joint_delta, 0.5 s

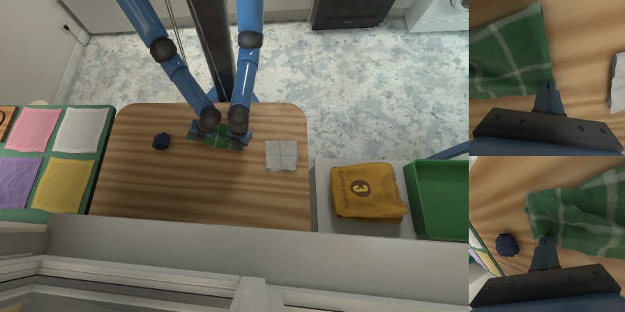R joints -39 21 63 -23 -104 42, 448 -30 173, -2 -51 -86, 8 86 -51, 2. L joints -5 3 90 3 -85 -20, 478 170 153, 12 -6 -99, 42 91 0, 4. Torso joints 718. Base. Camera 812 276 1028, -31 -14 -94, -8 99 -12

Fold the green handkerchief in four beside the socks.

R537460560574550478499 L500500498500502500504 B500500500
